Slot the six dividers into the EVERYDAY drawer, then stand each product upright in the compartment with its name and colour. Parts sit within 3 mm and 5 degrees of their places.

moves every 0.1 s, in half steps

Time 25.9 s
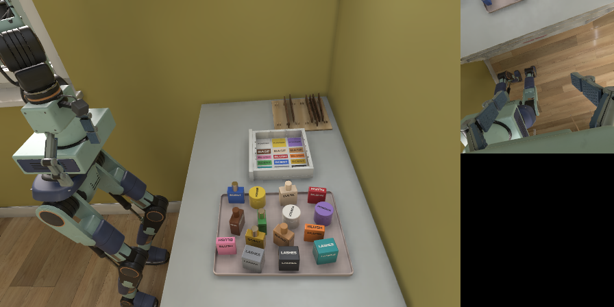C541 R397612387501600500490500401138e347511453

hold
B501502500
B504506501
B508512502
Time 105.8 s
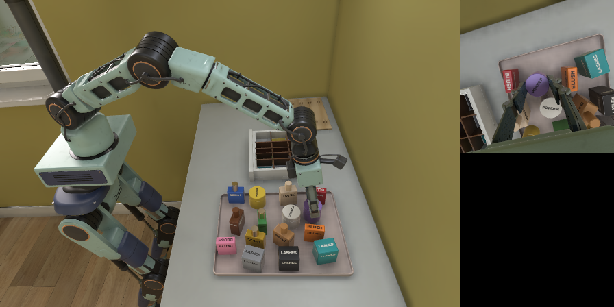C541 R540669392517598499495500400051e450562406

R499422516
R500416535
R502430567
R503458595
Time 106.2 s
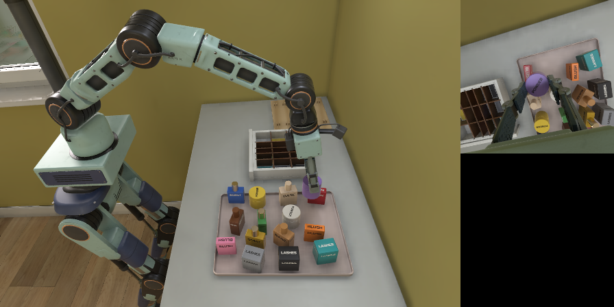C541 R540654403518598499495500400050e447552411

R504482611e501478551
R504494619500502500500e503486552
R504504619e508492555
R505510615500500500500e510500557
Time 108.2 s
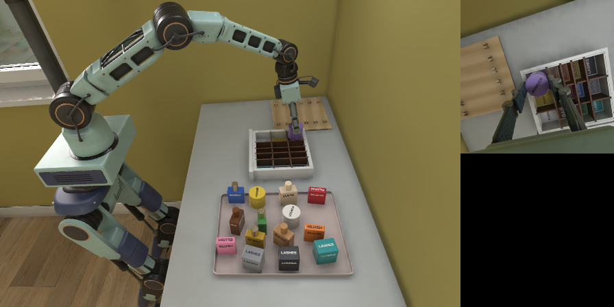C541 R542665480517599500494501400050e454559451

R500532500
R500528500
R500516500
hold
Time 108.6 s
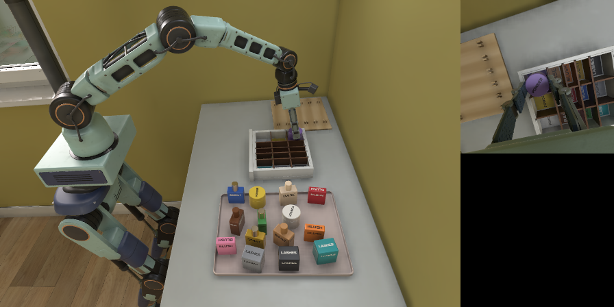C541 R541670480517598500494501400050e456562452

hold
R500504498
R498508498498500500511
hold
hold
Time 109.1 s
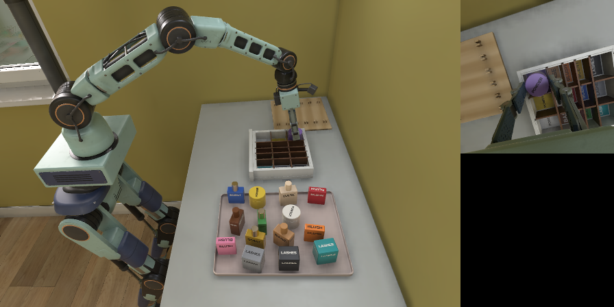C541 R541671480517599499494500400059e456562452

hold
R500496500
R500474498
R497450492
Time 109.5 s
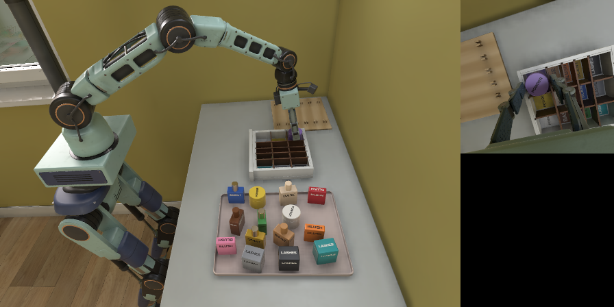C541 R541669479517598499494500400062e455561452

R482442469500500502500
R465448441501500504504
R452464417501500506500
R444482403501500508500
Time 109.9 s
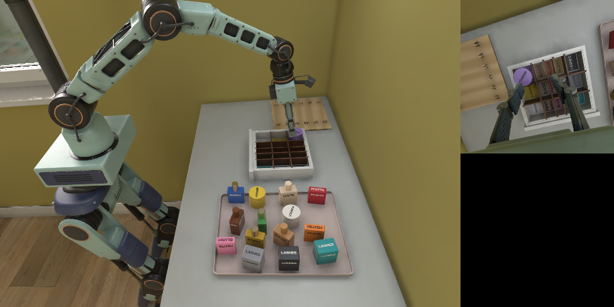C541 R534658468515599499494500400066e449549444

R443496399500500510500
R441500399500500510500
R441502399500500510500
R440502397500500510500
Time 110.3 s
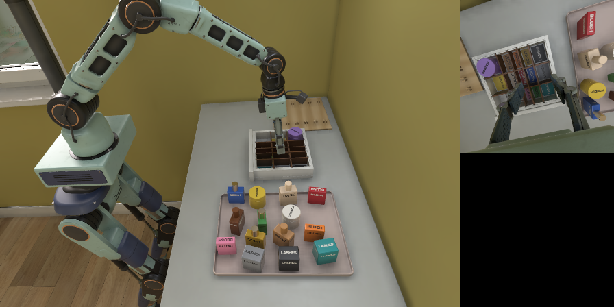C541 R522658445509600500494500400066e442541432

R441502397500500510500
R443502399499500508500e472482444
R443502399499500508500
R444502403499500508500
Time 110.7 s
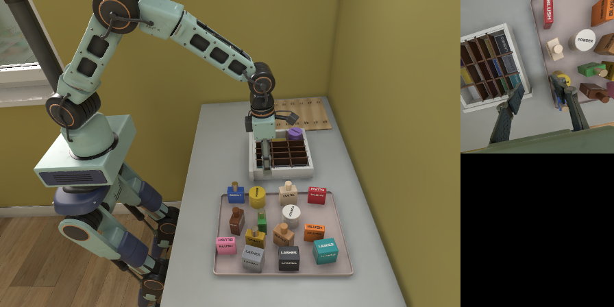C541 R509658422503600500494500400066e435536420

R453502423
R470500445
R485500472500500502500
R497500492
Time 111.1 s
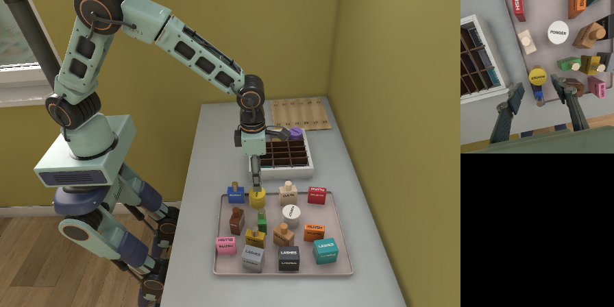C541 R501658410501600500494500400066e431534415

hold
hold
R500522500
R500546498498498502500
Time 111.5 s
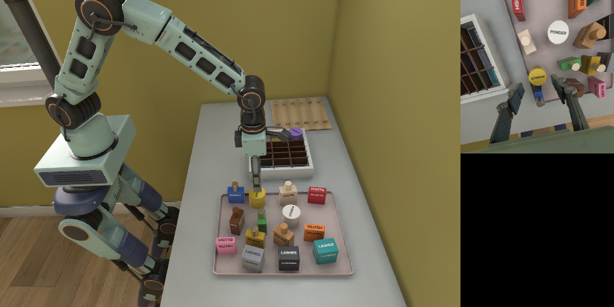C541 R501660410501600500494500400066e432535414

R500558500
R500554500
R500544500
R500530500
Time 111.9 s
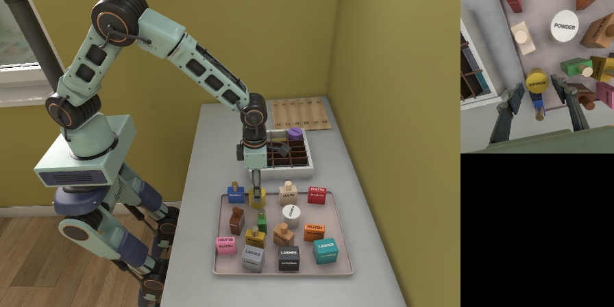C541 R501672410500600500495500400066e438541413

R500516500
hold
hold
hold
R500500500500500500483
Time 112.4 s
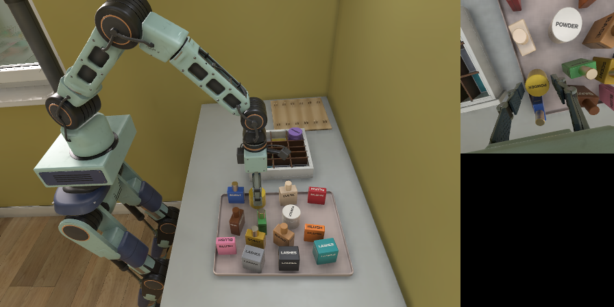C541 R501674410500600500495500400066e439542413

hold
hold
hold
R500498500500500500496
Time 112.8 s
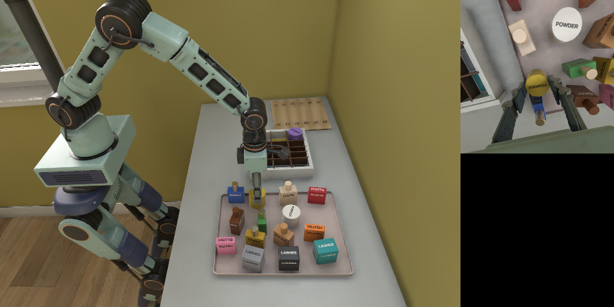C541 R501674410500600500495500400051e439542413

hold
R500500500
hold
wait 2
R501470504
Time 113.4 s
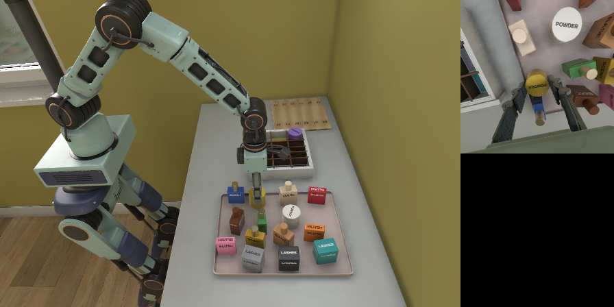C541 R501673410500600500495500400051e439542413

R505442515
R517426546
R529430578500502500500
R539448601
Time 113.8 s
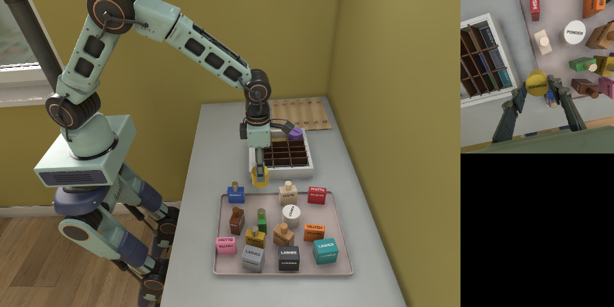C541 R506658422500600500494500400051e435536419

R541466614
R544484618
R544496618
R545500622
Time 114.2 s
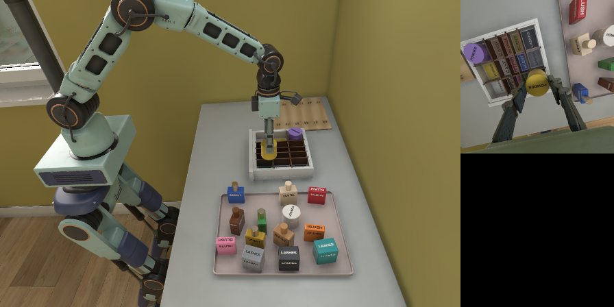C541 R515655448499600499494499400051e441539432

R544502618502500498500
R544502618
R544504616e536548552
R536504595
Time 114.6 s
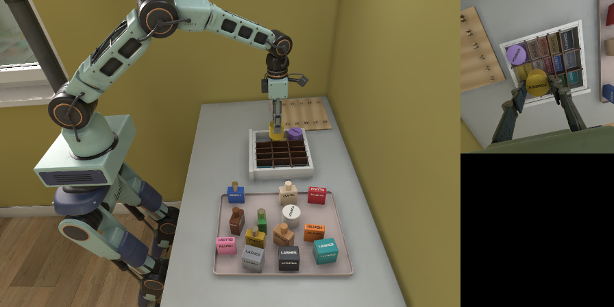C541 R524655474500600500494500400051e449548444

R524502567
R513500536
R504500509
hold
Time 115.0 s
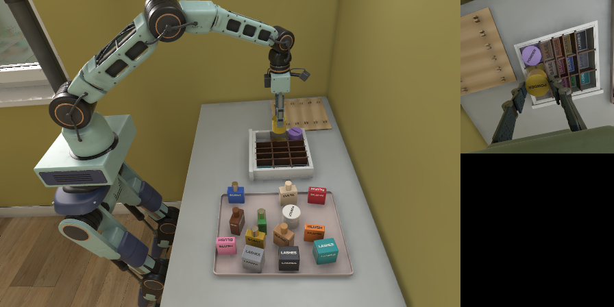C541 R527656480500600500494500400051e451553450

R500498498
R500502500
R500518500
R500534500
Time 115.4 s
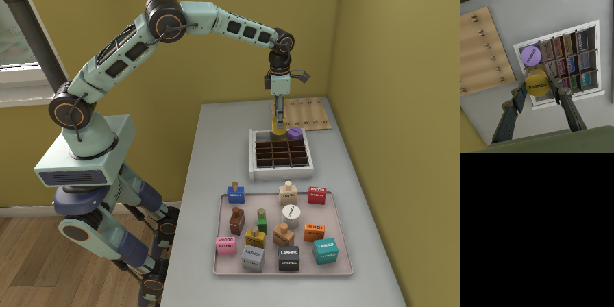C541 R527658480500600500494500400051e452554449

R500538500
R500534500
R500532500
R500532500
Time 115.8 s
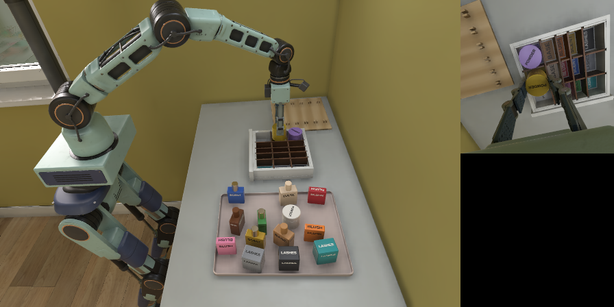C541 R527666480500600500494500400051e453557450

R500530500
R500522500
R500514500
hold
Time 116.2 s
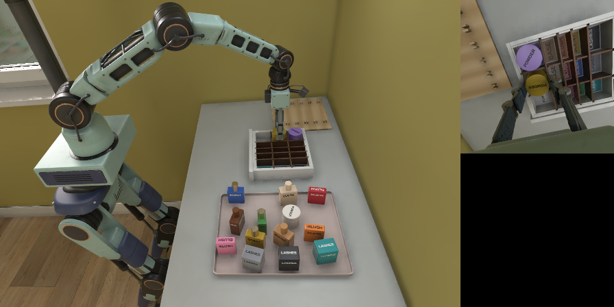C541 R527670480500600500494500400051e455559450

R500500500
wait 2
R500504500
R498506500500500502510
R498506500
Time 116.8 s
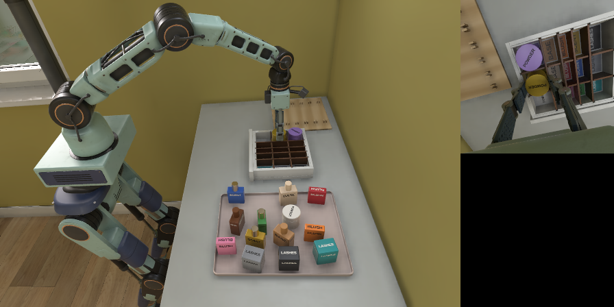C541 R527671480500600500494500400053e455560450

R500502500500500500500
hold
R500494500
R500474498
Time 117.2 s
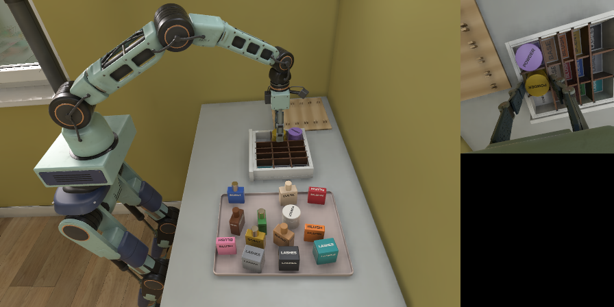C541 R527671480500600500494500400061e455560450

R501452492
R498442466
R496446436500500500505
R497462407
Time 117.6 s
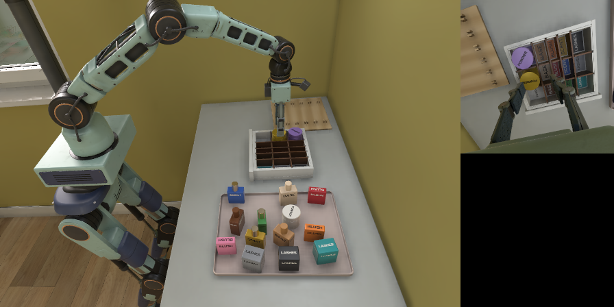C541 R526660473500600500494500400061e451552446

R497482393
R496496387
R497500385
R497500385
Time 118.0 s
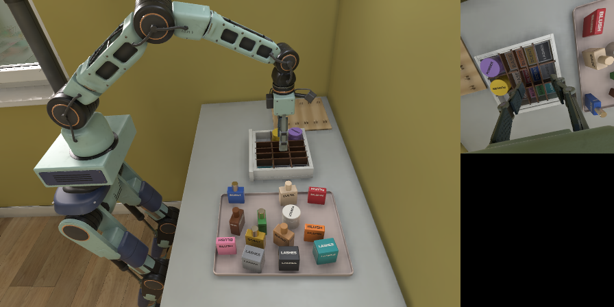C541 R526657448500600501494501400066e448548433

R497500383e490498437
R495502383
R495504385
R497502385
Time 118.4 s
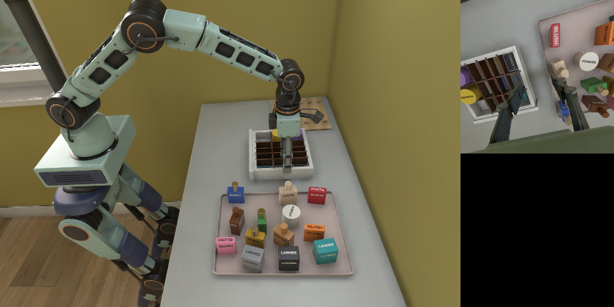C541 R525658422500600500494500400066e446548420

R497500385
R497502383
R496502391
R496502413
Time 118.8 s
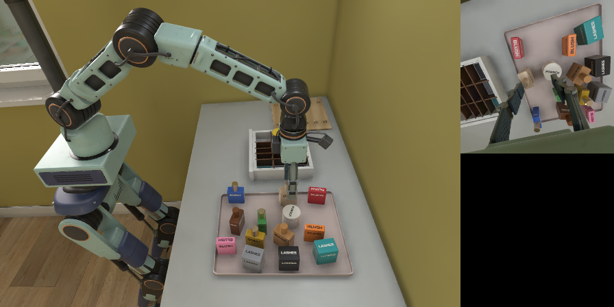C541 R524658397500600501494501400066e445551409

R499500437
R500500467
R500500490
hold
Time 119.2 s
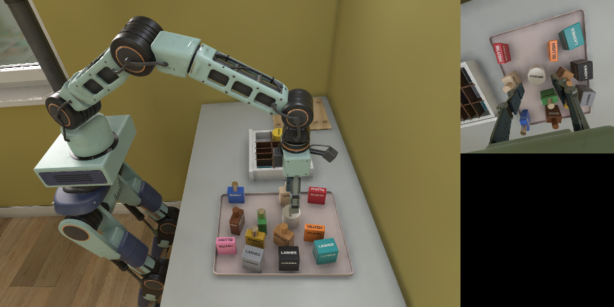C541 R524658389500600500494500400066e445553405

hold
R500522502
R503546504
R502558502
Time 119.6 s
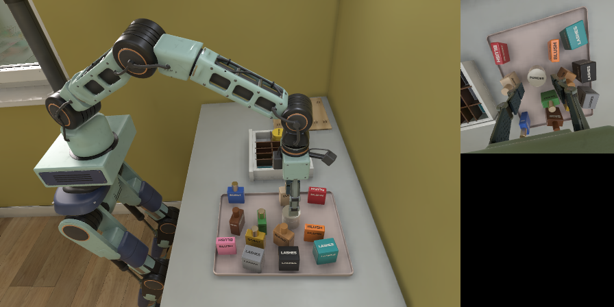C541 R524663389500600500494500400066e446556405

R500556500
R498546500
R500532500
R500516500
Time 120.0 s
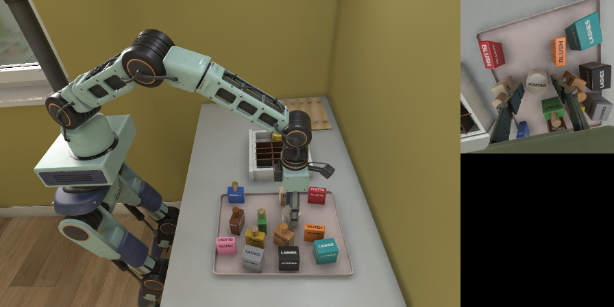C541 R524673389500600500494500400066e449560405

hold
hold
hold
R500500500500500500483
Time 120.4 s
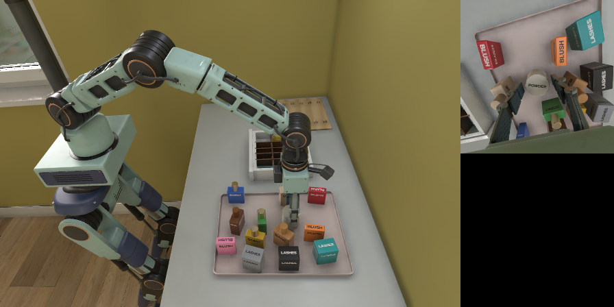C541 R524674389500600500494500400066e449560404

hold
hold
hold
R500500500500500500496
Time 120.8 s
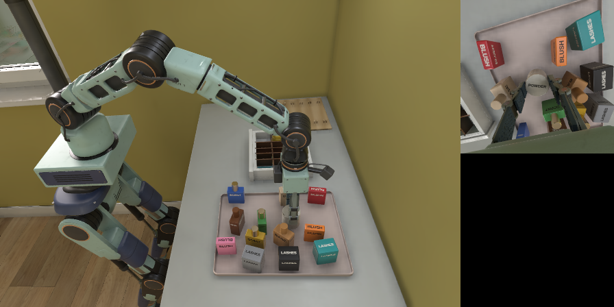C541 R524674389500600500494500400051e449560405

hold
hold
R500472500
R500442500
R500412500
